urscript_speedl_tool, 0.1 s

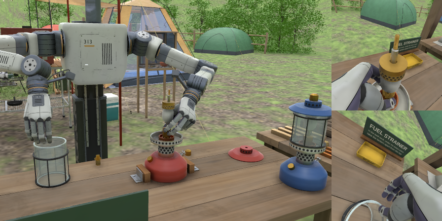R -366 347 947, -1 98 18, 28 17 -94, 17, tips 15 31 124, 21 63 125, 4 63 125, -13 63 122, -27 66 109. L 14 351 1064, -64 75 -16, -24 0 97, 22, tips 15 -25 125, 23 -61 125, 6 -63 126, -10 -42 56, -22 -41 51. Base. Camera 524, 1 26 97, 100 -2 0

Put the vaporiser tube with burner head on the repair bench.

speedl(in_tool([0.000, 0.000, 0.000, 0.00, 0.00, 0.00]), a=5) # right
rq_move(209) # right
set_thumb([0.000, 0.000, 0.000]) # right
set_index([0.000, 0.000, 0.000]) # right
set_middle([0.000, 0.000, 0.000]) # right
set_ring([0.000, 0.000, 0.000]) # right
set_little([0.000, 0.000, 0.000]) # right
speedl(in_tool([0.008, 0.000, -0.009, 0.00, 0.00, 0.00]), a=5) # left
rq_move(235) # left
set_thumb([0.000, 0.000, 0.000]) # left
set_index([0.000, 0.000, 0.000]) # left
set_middle([0.000, 0.000, 0.000]) # left
set_ring([0.004, -0.010, -0.012]) # left
set_little([0.000, 0.000, 0.000]) # left
set_base([0.000, 0.000, 0.00])
